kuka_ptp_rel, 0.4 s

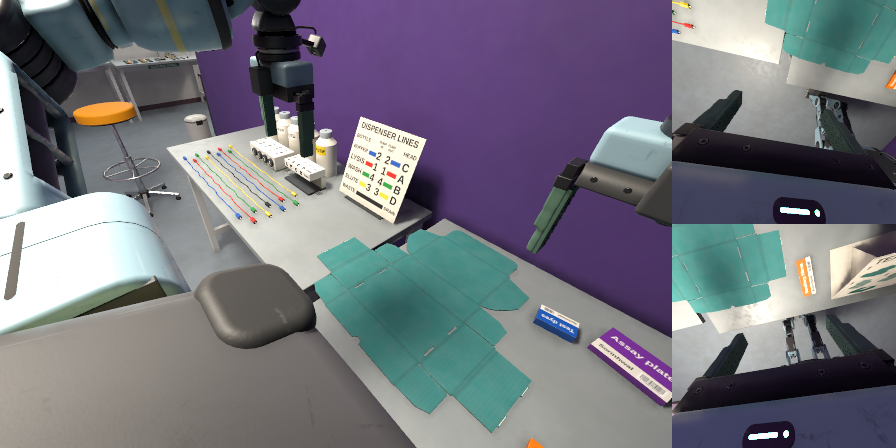R joints 121 -1 -67 78 98 -115 83, 429 51 428, 0 0 -100, 0 -100 0, 110. L joints 21 117 12 99 119 -99 14, 365 501 433, 0 0 -100, 0 -100 0, 110. Torso joints 464. Base. Head 52 37. Camera 130 68 616, 49 62 -61, 78 -62 0

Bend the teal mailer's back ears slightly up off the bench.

R: PTP_REL {A1 0.03, A2 -0.08, A3 -0.01, A4 -0.04, A5 0.00, A6 0.00, A7 0.04}
L: PTP_REL {A1 0.21, A2 -0.13, A3 -0.12, A4 0.07, A5 -0.08, A6 -0.08, A7 0.00}
SET_base({forward 12.5, left 69.7, turn_left -0.25})
